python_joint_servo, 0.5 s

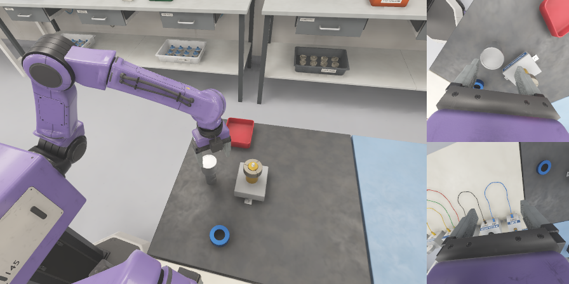R joints 124 -13 56 16 16 -144 86, 586 -28 308, 0 0 -100, 0 100 0, 94. L joints 161 6 -18 99 20 -71 -48, 478 389 148, 0 0 -100, 74 67 0, 78. Torso joints 621. Base. Camera 668 -23 756, -26 59 -76, 94 33 -7
right.servo_j([2.158, -0.232, 0.973, 0.280, 0.276, -2.516, 1.493])
right.gripper.move(0.094)
left.servo_j([2.802, 0.111, -0.320, 1.735, 0.350, -1.241, -0.837])
left.gripper.move(0.078)
torso.move(0.621)
base.move(0.000, 0.000, 0.000)

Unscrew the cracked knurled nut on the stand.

right.servo_j([2.160, -0.229, 0.972, 0.289, 0.272, -2.508, 1.490])
left.servo_j([2.590, 0.409, -0.007, 1.325, 0.067, -1.475, -1.789])
